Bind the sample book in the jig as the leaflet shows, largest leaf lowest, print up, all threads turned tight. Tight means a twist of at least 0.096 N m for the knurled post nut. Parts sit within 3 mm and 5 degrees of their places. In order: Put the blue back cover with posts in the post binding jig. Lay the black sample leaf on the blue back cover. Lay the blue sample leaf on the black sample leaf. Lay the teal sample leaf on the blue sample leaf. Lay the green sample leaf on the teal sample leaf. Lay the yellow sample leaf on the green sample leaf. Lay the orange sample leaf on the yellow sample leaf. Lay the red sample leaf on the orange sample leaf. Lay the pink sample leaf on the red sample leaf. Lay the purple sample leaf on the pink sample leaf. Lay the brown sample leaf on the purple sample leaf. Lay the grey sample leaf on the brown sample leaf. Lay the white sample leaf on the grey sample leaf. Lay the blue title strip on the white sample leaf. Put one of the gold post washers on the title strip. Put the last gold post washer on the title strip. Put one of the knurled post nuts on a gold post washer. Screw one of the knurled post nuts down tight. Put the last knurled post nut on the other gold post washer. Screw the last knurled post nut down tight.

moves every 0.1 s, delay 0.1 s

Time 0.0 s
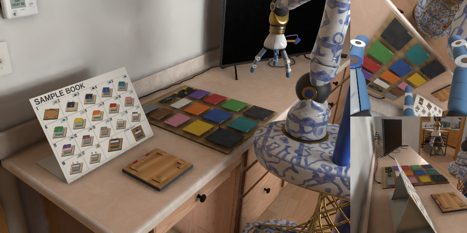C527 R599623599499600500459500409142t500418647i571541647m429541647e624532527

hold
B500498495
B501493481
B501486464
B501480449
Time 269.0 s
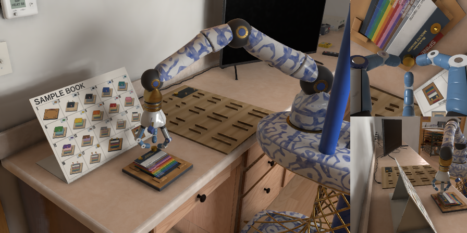C527 R480667522500600500417500556032t500476632i521511632m480512632e551573546

R501486500500509500500
R500492500500506500500
hold
hold
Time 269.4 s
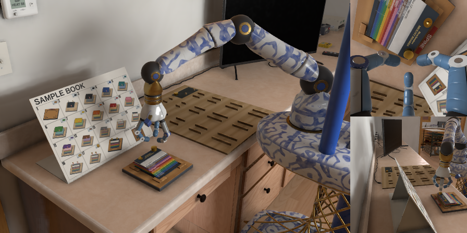C527 R480663522500600500423500564032t500476632i521512633m479512632e552571545

hold
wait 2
R506500512501500500500
R513499525501500501500t500500501
R518499537501500502500
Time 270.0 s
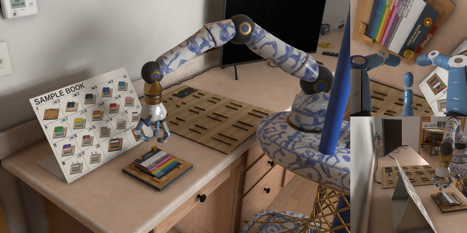C527 R481663524500600500423500564032t500476632i521512633m479512632e553570546

R522499544
R524499548501500501500
R524499549502500501500
R522500550e518486524
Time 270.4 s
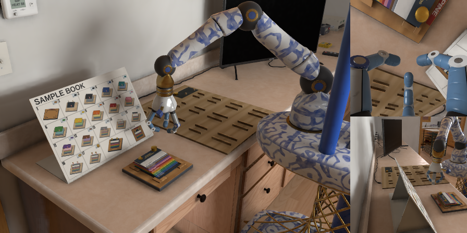C527 R491662544497600502424496564032t500476633i521512633m479512632e563558557

R520500551501500500500e517490524
R518501552502500501500e515492522
R515501552
R510502553502500501500
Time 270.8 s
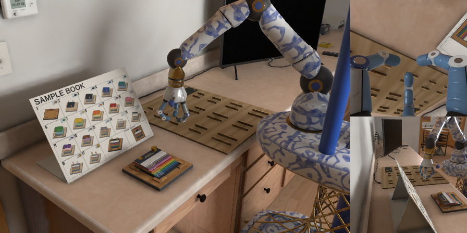C527 R499663564495600504424494564032t500476633i521512633m479512632e569555565

R507503553
R504504554501501501500
R501504554502501501500
R500504554502500501500
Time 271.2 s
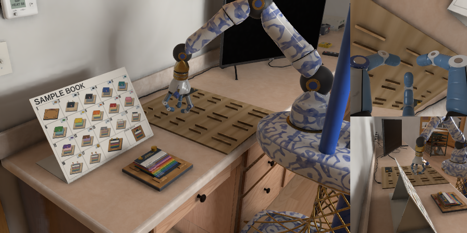C527 R502664587494600506424492564032t500476633i521512633m479512632e572556574

R499504553502500502500
R499505555502500502500
R499505554
R499505554502500501500
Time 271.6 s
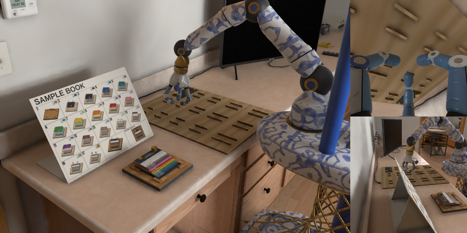C527 R502666614492599508424489564032t500476633i521512633m479512632e573564587

R499504554502500502500
R499504554502500502500
R499505554502501502500
R499505553502500502500
